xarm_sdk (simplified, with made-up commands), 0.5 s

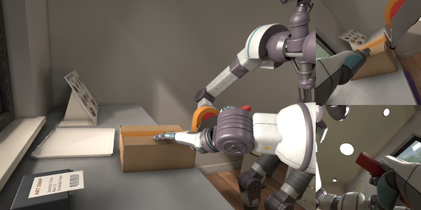R 419 99 962, 15 97 17, 30 -21 93, 28, tips -13 1 147, 29 50 86, 6 49 80. L 703 163 838, 10 -23 -97, -32 92 -25, 35, tips 72 -128 91, 37 -177 120, 6 -190 125. Base. Camera 972 653 1177, -32 -91 -25, -95 32 7
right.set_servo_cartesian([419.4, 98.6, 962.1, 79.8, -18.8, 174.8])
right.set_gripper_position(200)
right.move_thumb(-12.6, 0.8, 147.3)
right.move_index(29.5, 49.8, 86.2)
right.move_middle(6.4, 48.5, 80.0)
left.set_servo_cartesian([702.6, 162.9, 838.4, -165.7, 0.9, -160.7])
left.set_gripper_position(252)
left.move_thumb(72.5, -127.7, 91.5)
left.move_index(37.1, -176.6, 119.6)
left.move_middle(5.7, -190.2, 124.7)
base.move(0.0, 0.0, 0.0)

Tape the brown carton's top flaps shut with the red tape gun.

right.set_servo_cartesian([432.9, 97.7, 972.5, 80.5, -20.8, 175.4])
right.set_gripper_position(218)
right.move_thumb(-12.7, 0.8, 147.2)
right.move_index(29.0, 50.6, 80.0)
right.move_middle(6.8, 54.3, 82.8)
left.set_servo_cartesian([701.4, 166.1, 826.8, -169.2, 0.3, -160.7])
left.set_gripper_position(147)
left.move_thumb(71.7, -128.2, 91.6)
left.move_index(38.0, -175.5, 122.5)
left.move_middle(6.9, -171.7, 142.3)
base.move(-0.1, 0.0, 0.0)
